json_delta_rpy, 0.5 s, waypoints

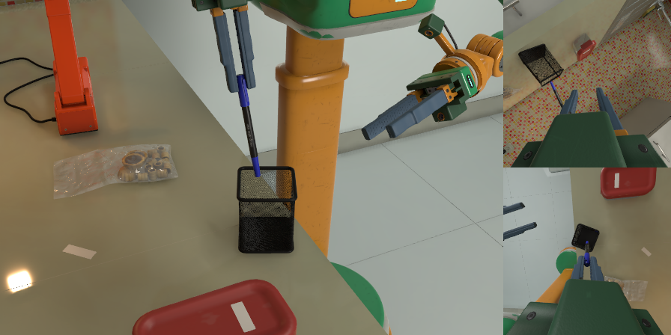R 284 -324 231, 18 8 -98, -15 -98 -11, 11. L 389 -171 178, 27 -95 -17, 85 15 50, 36. Camera 917 -588 563, -76 33 -56, 40 91 0

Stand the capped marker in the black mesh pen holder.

{"right": {"position": {"x": -0.1, "y": -0.1, "z": -65.0}, "rotation": {"roll": 0.2, "pitch": 0.1, "yaw": 0.0}, "grip": 0.00}, "left": {"position": {"x": 0.2, "y": 0.6, "z": -0.8}, "rotation": {"roll": -0.5, "pitch": 0.3, "yaw": 0.1}}}
